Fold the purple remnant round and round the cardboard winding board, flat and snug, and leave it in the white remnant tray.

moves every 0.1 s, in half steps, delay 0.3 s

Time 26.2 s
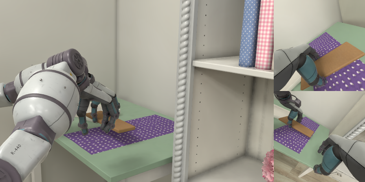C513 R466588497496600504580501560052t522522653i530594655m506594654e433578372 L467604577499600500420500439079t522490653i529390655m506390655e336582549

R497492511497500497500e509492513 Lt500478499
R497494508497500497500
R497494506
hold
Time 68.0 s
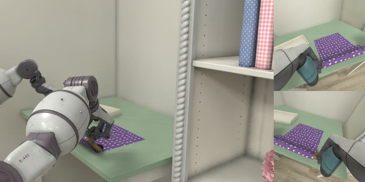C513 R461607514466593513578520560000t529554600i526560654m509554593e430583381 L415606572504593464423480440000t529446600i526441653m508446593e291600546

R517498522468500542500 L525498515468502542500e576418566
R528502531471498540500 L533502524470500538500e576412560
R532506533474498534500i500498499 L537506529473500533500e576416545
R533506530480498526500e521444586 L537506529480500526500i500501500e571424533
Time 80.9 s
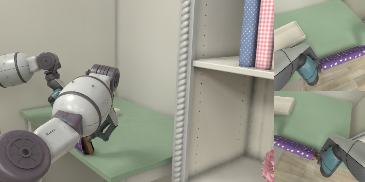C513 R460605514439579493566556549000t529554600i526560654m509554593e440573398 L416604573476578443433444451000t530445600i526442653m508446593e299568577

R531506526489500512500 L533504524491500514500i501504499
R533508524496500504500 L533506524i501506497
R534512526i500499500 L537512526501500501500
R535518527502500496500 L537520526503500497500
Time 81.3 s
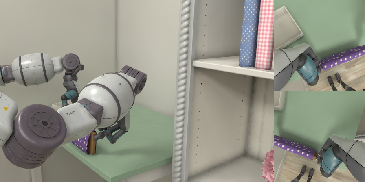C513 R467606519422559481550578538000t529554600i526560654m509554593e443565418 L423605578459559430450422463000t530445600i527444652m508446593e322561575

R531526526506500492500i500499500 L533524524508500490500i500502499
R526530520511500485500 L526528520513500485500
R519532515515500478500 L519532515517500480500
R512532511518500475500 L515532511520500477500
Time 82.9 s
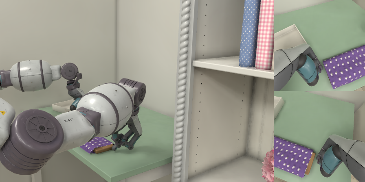C513 R482619527443582496569550552000t529554600i526559653m509554593e442568413 L435618590480582446431449449000t529446600i527445652m508446593e317565574

R501494499501500499500 L500494500501500499500
R500480497503498492500 L496482498509500495500
R502464496504494483500 L492466497516500491500
R502448493504492475500 L488452492522502488500
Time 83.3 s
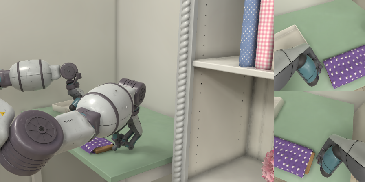C513 R482619527443582496569550552000t529554600i526559653m509554593e442568413 L435618590480582447431450449000t529446600i526440654m508446593e317565574

R503442492506492471500 L491448484526504487500
R506446492506492468500 L503454465529504487500
R513456491503494468500 L514466444530502489500
R519460491503496468500 L526474428530502489500
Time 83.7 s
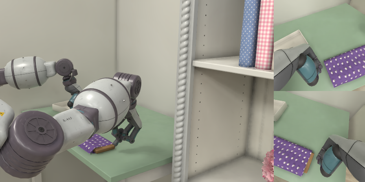C513 R483612526454589497573540555000t529554600i526559653m509554593e443567408 L434612590485589456428460444000t529446600i526440654m508446593e310565577

R522462491503496468500 L534478418530504492500e515508489
R519466491503496470500 L534482412530504492500e528508486
R517470492503498473500 L531484421527502491500e529510484
R512480495501498480500 L523490442519502494500
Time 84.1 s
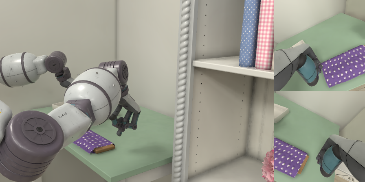C513 R486602524477597498578519560000t529554600i526559653m509554593e445565400 L436604580493597478424481438000t529446600i526440654m508446593e306566577

R509488498501500486500 L514492468511502498500
R504494499 L505498487
hold
R499500501
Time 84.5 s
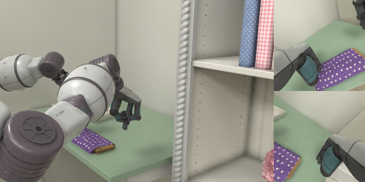C513 R491595523497600500579503562000t529554600i526559653m509554593e446563396 L443600565499600497422498438000t529446600i526440654m508446593e311568574

L500500500
Lt500499501i499498500
Lt500500514i498484504m500500510
Lt497516542i499463506m499488536
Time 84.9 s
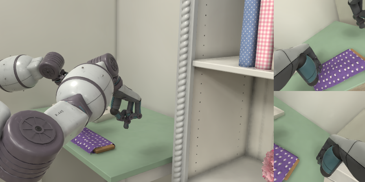C513 R491595523500600500579500561000t529554600i526559653m509554593e446563395 L444600563499600500422499438000t529446600i526440654m508446593e313568574

Lt493549552i501448503m497455556
Lt493563536i504447496m498428548
Lt495551512i505464494m499446525
Lt498527499m500468504
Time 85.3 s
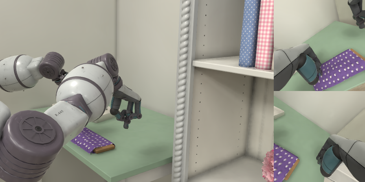C513 R491595523500600500579500561000t529554600i526559653m509554593e446563395 L444600563499600499422499438002t528451628i524416659m507442617e313568574

Lt499511498m500486499
Lt500504499
Lm500495500
Rt500501501i500502501
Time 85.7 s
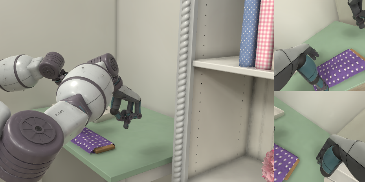C513 R491595523500600500579500561000t529554600i526559653m509554593e446563395 L444600563499600499421499438117t521512652i529371654m506377655e313568574

Rt500500514i499516504m499501509
Rt497484542i498534506m498512535
Rt493451552i501557502m497545556
Rt493437537i504552498m498571549
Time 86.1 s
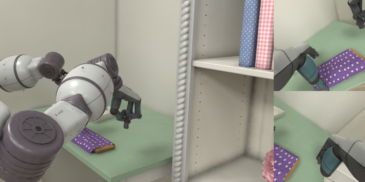C513 R491595523500600500579500561000t529555601i526561654m509554593e446563395 L444600563499600499421499438119t521513652i530371653m506370654e313568574

Rt495449512i506538494m499554526
Rt498473498i504517496m500532504
Rt499490497m500514499
hold
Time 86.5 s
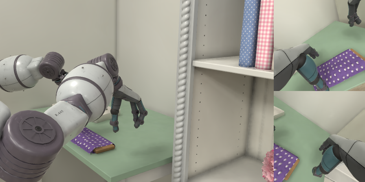C513 R491595523500600500579500561090t522503655i527619656m505608654e446563395 L444600563499600499421499438119t521514652i530371653m506370654e313568574

hold
Rt500499500
hold
hold
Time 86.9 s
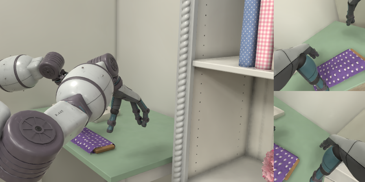C513 R491595523500600500579500562119t521487652i530630654m505629654e446563395 L444600563499600499421499438119t521514652i530371653m506370654e313568574

hold
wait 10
L500516500501500499500
L499534499
L497554497
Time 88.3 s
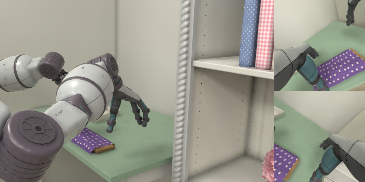C513 R491595523500600500579500561119t521486652i530630654m505630654e446563395 L444600563499600499421499438119t521514652i530371653m506370654e313568574

L496560498500498497500
L496560498
L499548499e490514492
L499538499
